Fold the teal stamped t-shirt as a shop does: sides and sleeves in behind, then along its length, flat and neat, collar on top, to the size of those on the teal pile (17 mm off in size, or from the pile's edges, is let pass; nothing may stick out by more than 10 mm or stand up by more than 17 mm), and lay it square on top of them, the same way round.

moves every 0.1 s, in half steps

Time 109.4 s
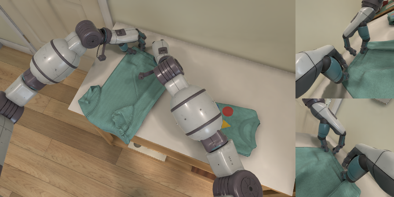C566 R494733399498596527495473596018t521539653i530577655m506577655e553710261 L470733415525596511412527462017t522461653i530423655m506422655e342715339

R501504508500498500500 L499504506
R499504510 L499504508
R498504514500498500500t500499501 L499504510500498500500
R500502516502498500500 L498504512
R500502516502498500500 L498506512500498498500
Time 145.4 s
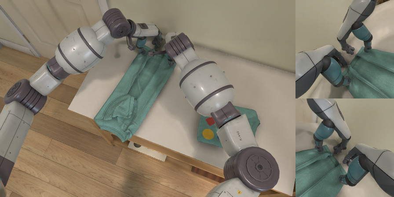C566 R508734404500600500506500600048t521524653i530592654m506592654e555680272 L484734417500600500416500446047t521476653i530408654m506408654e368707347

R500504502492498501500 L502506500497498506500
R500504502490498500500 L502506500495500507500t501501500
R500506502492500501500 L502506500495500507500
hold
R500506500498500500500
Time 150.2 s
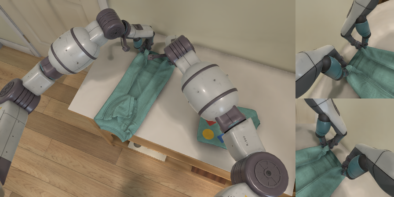C566 R508730397500600499505501600000t521546654i530564655m506560654e559678269 L478730413499600500416499446000t522451653i531434655m506441654e362706347

R497468491510500500500 L493468491506500489500
R495468491512500500500 L493470493506500489500
R496470489512500500500 L491472493505500491500
R496472489512500500500 L494472489505500491500
R496472487510500500500 L492474489505500491500
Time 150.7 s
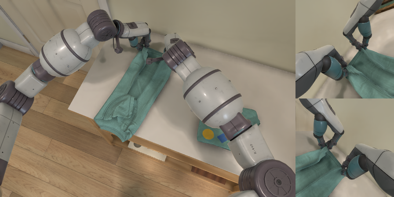C566 R507722394500599510505490599000t521546654i530564655m506560654e563676263 L477722411508599506417510446000t522451653i531434655m506441654e355707345

R496480489508500499500 L491480491505500493500
R497488493 L495486495503500494500
R498496498502500500500
L500500500
hold
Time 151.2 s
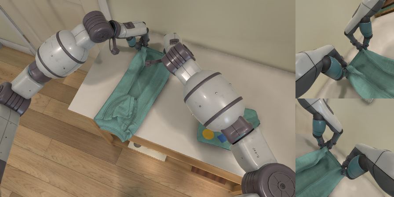C566 R506719393500599514505486599000t521546654i530564655m506560654e565676261 L476719410512599508417514446000t522451653i531434655m506441654e352708345

hold
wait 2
R498496498502500498500 L498496498500500498500
R497488493504500499500 L497488495503500496500
R496478487506500499500 L493480491505500495500
R492472485508500499500e513490484 L490472484505500493500
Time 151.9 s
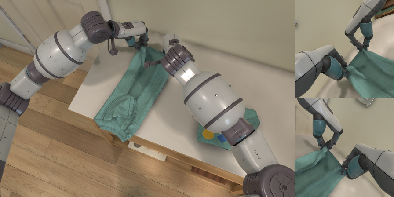C566 R505717392501599516505484599000t521546654i530564655m506560654e566675260 L475717409514599509417517446000t522451653i531434655m506441654e350708344

R491472480510500500500e513490482 L487470482505500493500
R489472478510500500500 L487470480505500491500
R487474478512500500500 L487472478505500491500
R487476476512500498500 L485476478505500491500
R488478474512500498500 L483478475506500489500e463502490
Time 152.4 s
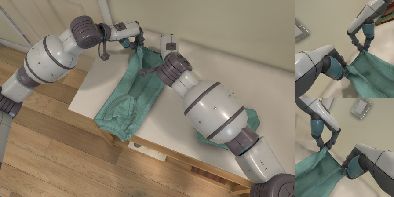C566 R502709386502596527505473596000t521546654i530564655m506560654e569675254 L472709403522596515419526447000t522451653i531434655m506441654e342709342

R486480474512500500500 L482478473506500489500
R484482471510500500500 L482482473505500491500
R486484474510500500500 L483484475505502491500
R489490480508500499500 L489490480503502492500
R494496487e505498491 L492494489503500494500
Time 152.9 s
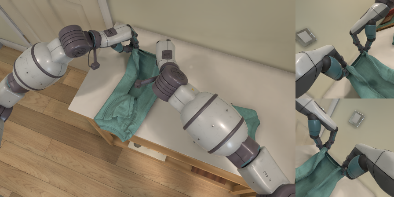C566 R499704380502593537505463593000t521546654i530564655m506560654e572677249 L468704397531593520422537450000t522451653i531434655m506441654e333711338

R497498495502500500500e503494496 L497498495
hold
R500500500
hold
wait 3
B499500500
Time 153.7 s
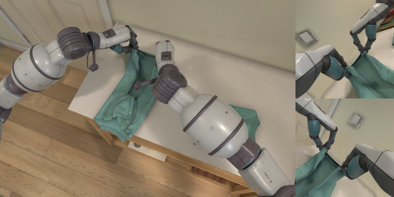C566 R498704379502593537505462593000t521546654i530564655m506560653e573676248 L468704396531593521422538450000t522451653i531434655m506441654e332711338

B492501500
B478502500
L497496495500500500500 B463503500
B451505501
B444505501
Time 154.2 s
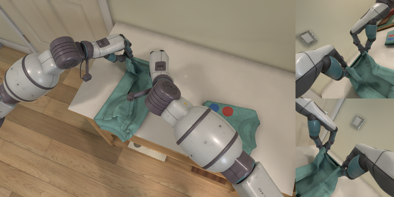C566 R491704367502593537505463593000t521546654i530564655m506560653e566676236 L461704384531593520422537449000t522451653i531434655m506441654e325711325

B443505501
B447505501
B456505500
B468503500
B482502500
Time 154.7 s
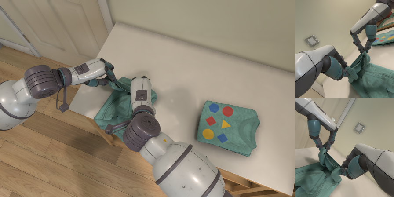C566 R477703343502593538504462592000t521546654i530564655m506560653e552676213 L447703360532593521422538449000t522451653i531434655m506441654e312711302

hold
hold
hold
hold
hold
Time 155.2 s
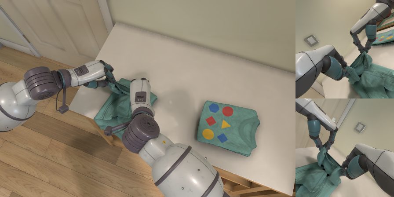C566 R477704344502593537504463593000t521546654i530564655m506560653e552676213 L447704360531593520422537449000t522451653i531434655m506441654e311711301

hold
hold
hold
hold
hold
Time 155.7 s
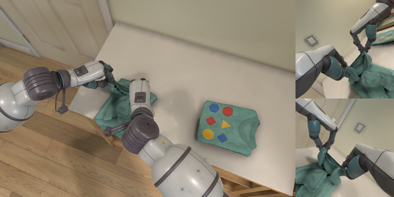C566 R477704343502593537504463593000t521546654i530564655m506560653e552676212 L446704360531593520422537449000t522451653i531434655m506441654e311711301

hold
hold
R499502496502500500500 L499502496500500498500
R496504489 L494504489503500496500
R491508480506502499500 L489508482503498494500
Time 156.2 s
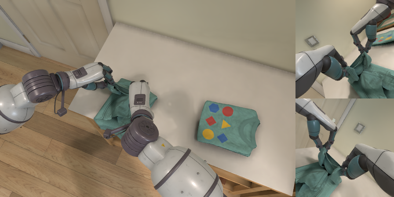C566 R476704342502592539505461592000t521546654i530564655m506560653e552677212 L446704358533592522423539450000t522451653i531434655m506441654e310712300

R488510474510502500500 L485512476505498493500
R483516467510502500500 L482516469505498493500
R483520465512504498500 L481520465505498491500
R483524465512504498500e505530479 L481522465508498489500
R483526467512504498500e505528479 L481524467508498489500
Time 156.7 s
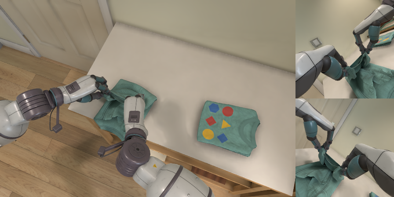C566 R472709333504587549507451587000t521546654i530563655m506560653e554684206 L441709350540587528428549451000t522451653i531434655m506441654e300718293

R483526467512504498500 L481526467506498489500
R484528469512502500500 L480526469508498489500
R484530469512502500500 L484530471508498489500
R484532469512504498500 L484530473508498489500
R486534474514504498500 L484534473508498489500
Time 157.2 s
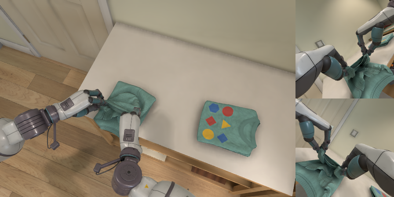C566 R467716324506581559509441580000t521546654i530563655m506560653e553695200 L437716342548580535434559453000t522451653i531434655m506441654e291726281

R485534476514502498500 L483534475508496489500e473532451
R487532478512502498500 L487532478507498491500e479532454
R489528480510502498500 L489528482505498493500e486530459
R492524487506502499500 L494522487503498494500e490524470
R497516493504502499500 L495514493503498496500
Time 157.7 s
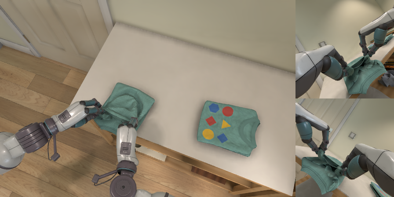C566 R465723320508575566509433574000t521546654i530563655m506560653e552705196 L434723337553575540440566455000t522451653i531434655m506441654e286734270

R498508498
hold
hold
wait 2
R500504500502500500500 L500504500503500496500
R500508498506502499500 L498510500505498493500
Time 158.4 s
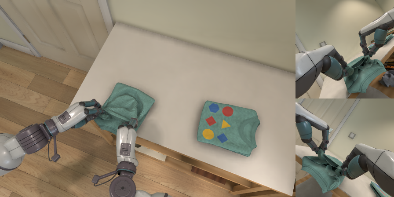C566 R464724320508574567509433573000t521546654i530563655m506560653e551706195 L434724337554574541441567456000t522451653i531434655m506441654e285736268

R500512498510504498500 L498514500505496491500
R500512500510504498500e492518497 L500514500505496491500
R500512502510502500500e494514497 L500512500507496493500
R500510500508502499500 L498510500505496493500
R500508500504502499500
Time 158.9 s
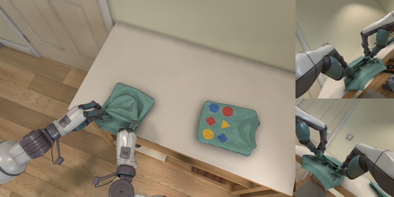C566 R464727320511568573511426567000t521546654i530563655m506560653e550711194 L434727337558567546448574458000t522451653i531434655m506441654e287745259

L500502500502500498500
R500500500
hold
hold
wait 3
R500498500t505534485i498477489m501492495 L500498498t503469486i498522490m501508495
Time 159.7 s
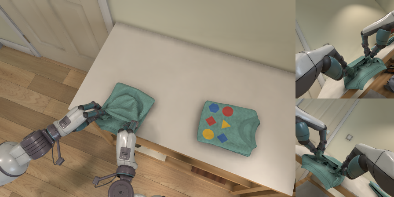C566 R464727320512567573510426566000t521546654i530563655m506560653e549711194 L434727337558567547448575458000t522451653i531434655m506441654e288745258

R500496502t503520492i499492496m500502498 L500496498t502483493i498510495m500498498
R500496502t501499498i499508499m500514500 L502496500t501504499i500490500m500486501
R498496502t500488500i499517500m500516501 L502496500t501514500i503486499m500480501
R498496500t501485501i500518500m501519502 L502496498t500517501i502485500m500480501
R498494500i500514500m500511502 L500494498i501491500m500489500
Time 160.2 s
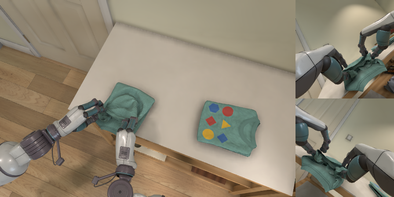C566 R464726320512567573510426566023t521536653i530580655m506579654e549711194 L434726337558567547448575458024t521464653i530419655m506419655e288745259

Rt500496500i500504499 L500494500t500505501i500497500
R500496502i500499500 L500496500i500501500
R500496502m500499500 L502496500t500499500m500501500
R500496502 L502496500
R500496500
